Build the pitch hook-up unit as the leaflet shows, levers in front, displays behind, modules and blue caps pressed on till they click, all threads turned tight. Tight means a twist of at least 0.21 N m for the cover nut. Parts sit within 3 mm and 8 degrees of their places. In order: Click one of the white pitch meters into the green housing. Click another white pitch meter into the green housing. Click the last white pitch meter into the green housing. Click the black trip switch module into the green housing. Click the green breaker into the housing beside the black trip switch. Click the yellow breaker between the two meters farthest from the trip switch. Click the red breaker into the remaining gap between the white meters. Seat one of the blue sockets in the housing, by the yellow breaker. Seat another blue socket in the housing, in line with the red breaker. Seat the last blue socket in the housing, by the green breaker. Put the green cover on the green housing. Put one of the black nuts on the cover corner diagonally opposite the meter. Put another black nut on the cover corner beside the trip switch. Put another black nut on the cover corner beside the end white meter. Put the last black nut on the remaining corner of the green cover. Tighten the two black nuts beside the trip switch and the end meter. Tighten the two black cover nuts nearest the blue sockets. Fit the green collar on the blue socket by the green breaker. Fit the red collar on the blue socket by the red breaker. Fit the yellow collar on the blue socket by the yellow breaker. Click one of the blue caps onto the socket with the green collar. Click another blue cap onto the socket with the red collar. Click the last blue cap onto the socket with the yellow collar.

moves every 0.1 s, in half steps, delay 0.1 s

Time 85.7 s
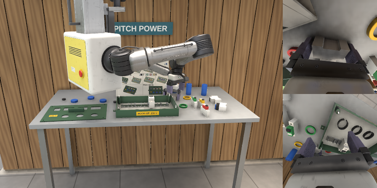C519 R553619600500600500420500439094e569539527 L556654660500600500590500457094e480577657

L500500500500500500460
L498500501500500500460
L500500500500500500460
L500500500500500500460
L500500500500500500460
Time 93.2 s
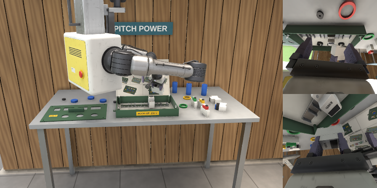C519 R527622628508586550416479549045e567572536 L513620656495594467599500485094e438557690

R532514491460572534500e489498530 L467494536542500493500
R530514493460572526500 L480498520524500498500
R532516494462570520500 L494500508
R526522494466560513500
R519528494475546508500 L500500500
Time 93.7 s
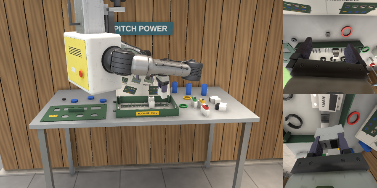C519 R536626626501599510475490596045e563573545 L505619664500600500599500485094e432550692

R513528497484528503500
R506526498493514501500
R502518499
R500510500
R501502502500498500500
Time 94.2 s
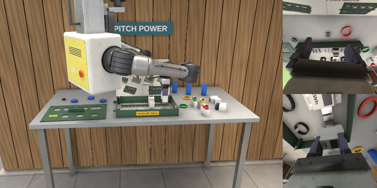C519 R538632625500600500494500600045e561576547 L505619664500600500599500485094e432550692

hold
R500500500
hold
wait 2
R500502500
R500508500
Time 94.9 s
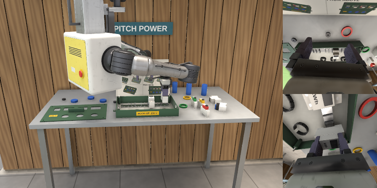C519 R538633625500600500493500600045e561576547 L505619664500600500599500485094e432550692

R498518501
R500526503
R500530503
R501530502
R500530500e495508504
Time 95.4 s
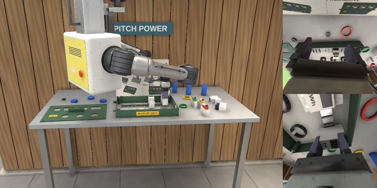C519 R538638625500600500493500600045e560579548 L505619664500600500599500485094e432550692

R500528500
R500518500
R500516500
R500510500
R500504500
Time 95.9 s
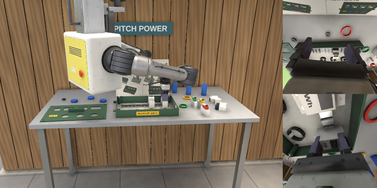C519 R538642625500600500493500600045e560580548 L505619664500600500599500485094e432550692

R500498500
R500494500
hold
R498492501
hold
hold
R498494501500500500513
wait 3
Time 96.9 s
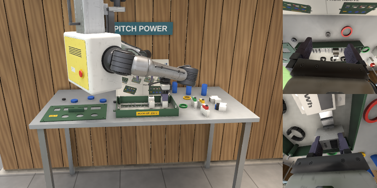C519 R538642625499600500493500600048e560581548 L505619664500600500599500485094e432550692

hold
hold
R502496499
R502488499
R499474496 L498498494
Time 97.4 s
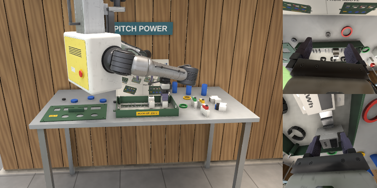C519 R538640625500600500493500600058e560580548 L505619664500600500599500485094e432550692

R495460488 L492496481
R487448472 L484494456
R476444453 L472490427
R467446431e526470454 L465486406
R459452414 L460484400
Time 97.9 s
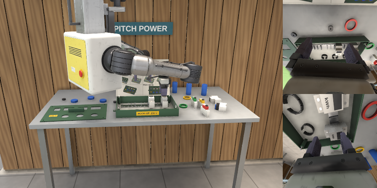C519 R533627616500600501493499600058e565574541 L499617650500600500599500485094e432549692

R458458410 L466488416e520490493
R460462419 L476492441500500500500e522488492
R470470437 L488496468e516490494
R479480457 L495496488e506498498
R488490476
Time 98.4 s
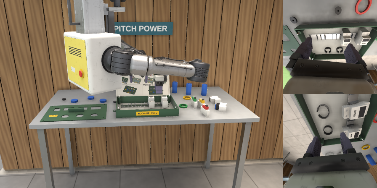C519 R525619598500600501493499600058e569570529 L494615637500600500599500485094e436547691

hold
L500500500
hold
hold
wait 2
B501501506
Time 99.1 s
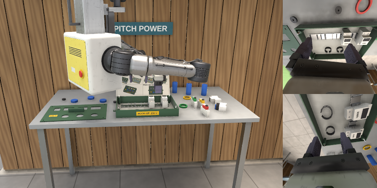C519 R524618597500600500493500600058e569570528 L494615637500600500599500485094e436547691

B502503517
B504506530
B506509541
B508511552
B510513562
